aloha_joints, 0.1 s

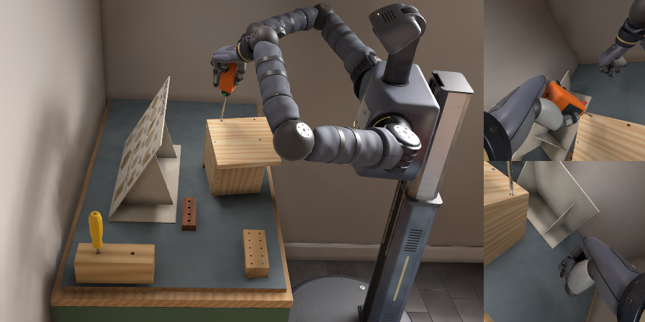R joints 121 62 -114 111 89 -55 26, 535 -238 210, 0 0 -100, 90 43 0, 0, tips 21 44 80, 17 48 124, 7 43 74, -10 40 66, -22 39 59. L joints 106 31 -71 100 84 -72 41, 522 -4 374, 9 -21 -97, -79 58 -20, 34, tips 26 -21 124, 23 -73 126, 6 -68 124, -10 -43 56, -22 -42 51. Torso joints 691. Base. Camera 466 1508 1093, 0 -83 -55, -100 -5 8
[1.847, 0.533, -1.239, 1.753, 1.470, -1.251, 0.713, 0.36, 0.026, -0.021, 0.124, 0.023, -0.073, 0.126, 0.006, -0.068, 0.124, -0.010, -0.043, 0.056, -0.022, -0.042, 0.051, 2.104, 1.080, -1.983, 1.940, 1.553, -0.952, 0.455, 0.00, 0.021, 0.044, 0.080, 0.017, 0.048, 0.124, 0.007, 0.043, 0.074, -0.010, 0.040, 0.066, -0.022, 0.039, 0.059, 0.691, 0.000, 0.000, 0.000]

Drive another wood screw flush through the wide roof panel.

[1.824, 0.523, -1.261, 1.750, 1.458, -1.242, 0.706, 0.20, 0.019, -0.055, 0.113, 0.022, -0.053, 0.120, 0.005, -0.055, 0.119, -0.011, -0.042, 0.056, -0.022, -0.042, 0.051, 2.099, 1.074, -1.983, 1.923, 1.563, -0.949, 0.441, 0.00, 0.021, 0.045, 0.080, 0.017, 0.047, 0.125, 0.007, 0.043, 0.074, -0.010, 0.040, 0.066, -0.022, 0.039, 0.059, 0.690, 0.000, 0.000, 0.000]
